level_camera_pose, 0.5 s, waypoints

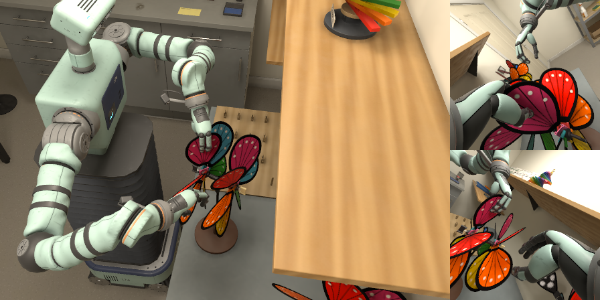R -48 767 484, 28 90 32, 76 -41 51, 26, tips 13 20 104, 20 59 106, 5 58 105. L -33 767 677, 8 99 -13, -40 15 90, 0, tips 12 -35 103, 20 -43 105, 5 -43 105. Base. Camera 1994, 3 75 66, 100 -3 0
R488692371528590532576459551026t500500500i500500500m500500500 L492692419508599487460515590000t500500500i500500500m500500500 B500500500

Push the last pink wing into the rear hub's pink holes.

L492692419512598487453517587001t507458465i491528479m496527477
